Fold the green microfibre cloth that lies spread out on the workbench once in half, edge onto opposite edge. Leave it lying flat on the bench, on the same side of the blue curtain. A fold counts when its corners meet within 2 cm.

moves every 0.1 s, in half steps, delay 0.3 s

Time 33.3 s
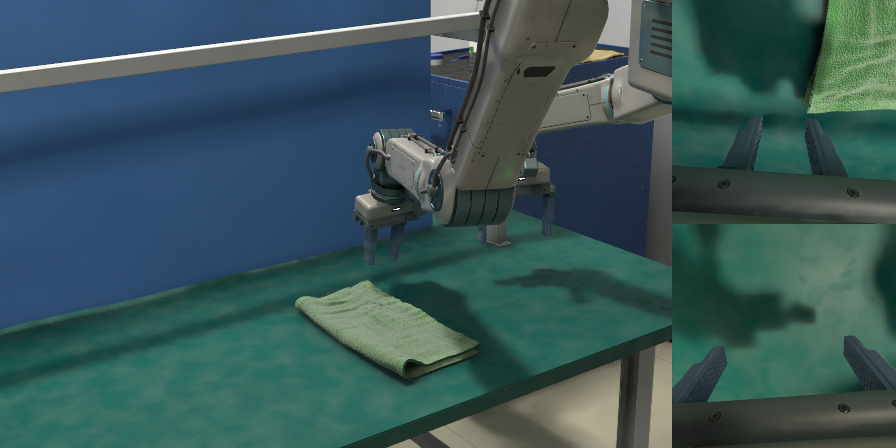C518 R575643655500600500402500482110e624558584 L516646650488597521414500449040e543588550

hold
hold
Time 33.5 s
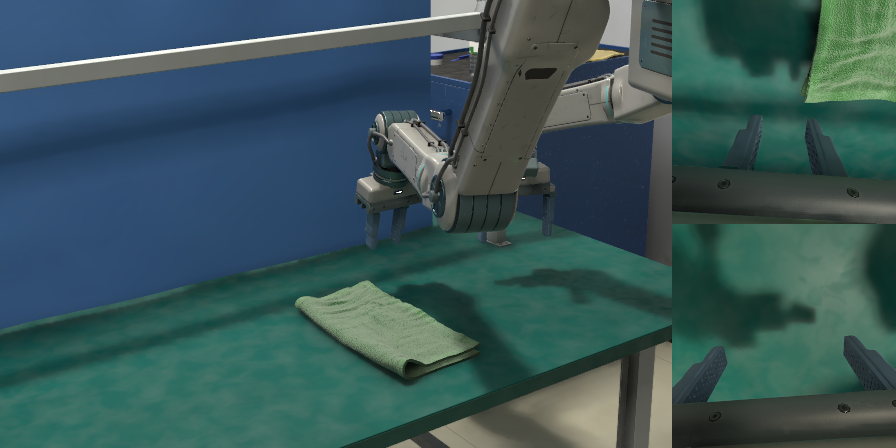C518 R575643655500600500402500482110e624558584 L517638649488597521414500449040e543589548

hold
hold
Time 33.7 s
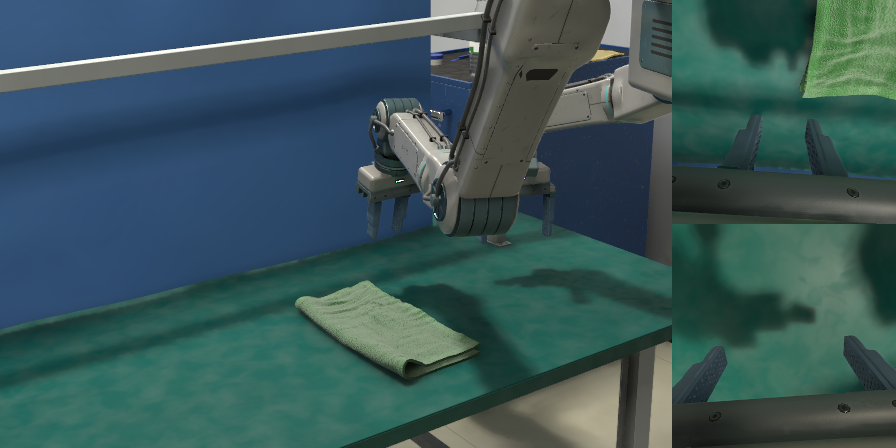C518 R575643655500600500402500482110e624558584 L517635648488597521414500449040e543589548

hold
hold
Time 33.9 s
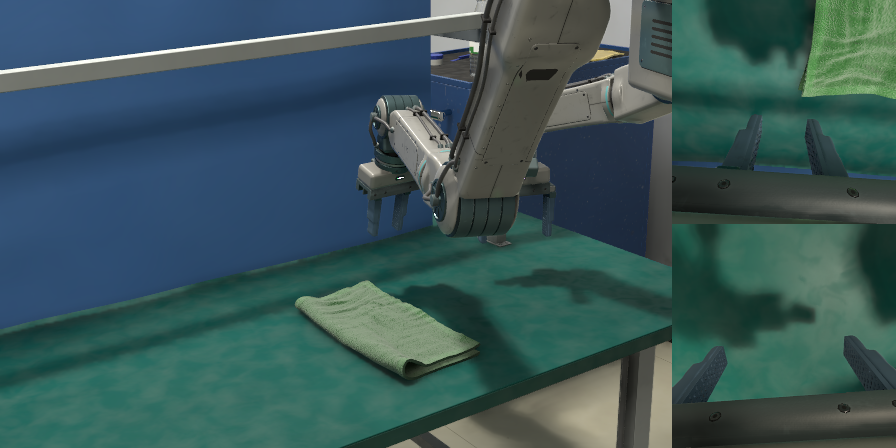C518 R575643655500600500402500482110e624558584 L517635648488597521414500449040e543589548

hold
hold
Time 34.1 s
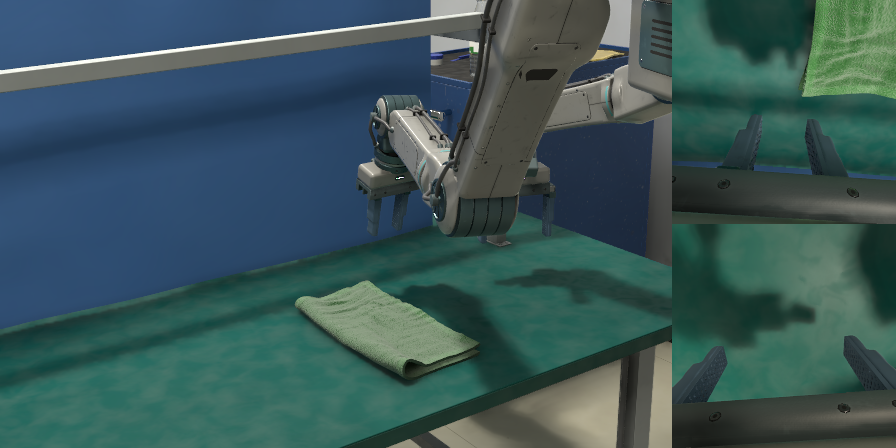C518 R575643655500600500402500482110e624558584 L517635648488597521414500449040e543589548

hold
hold
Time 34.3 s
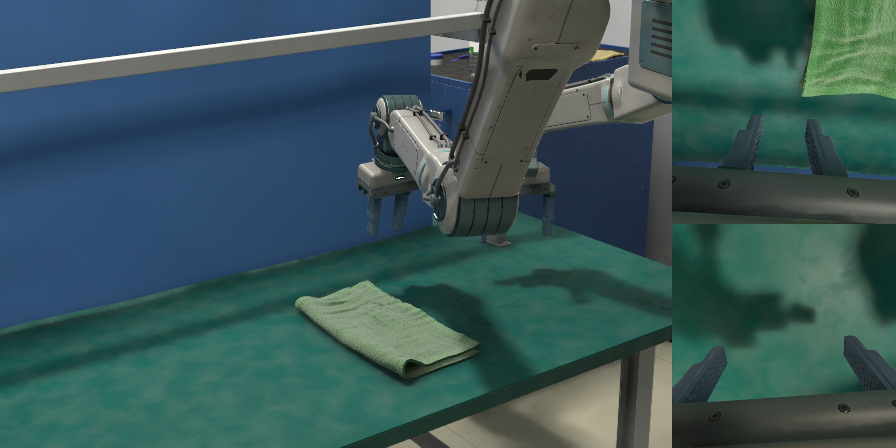C518 R575643655500600500402500482110e624558584 L517635648488597521414500449040e543589548

hold
hold
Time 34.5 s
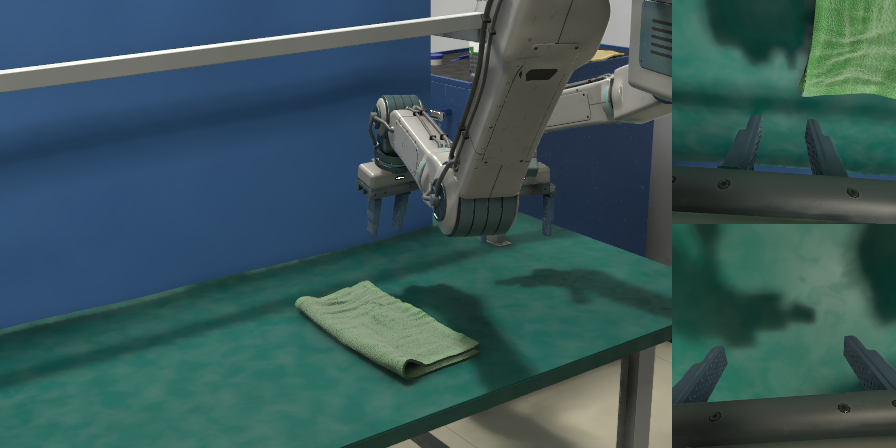C518 R575643655500600500402500482110e624558584 L517635648488597521414500449040e543589548

done
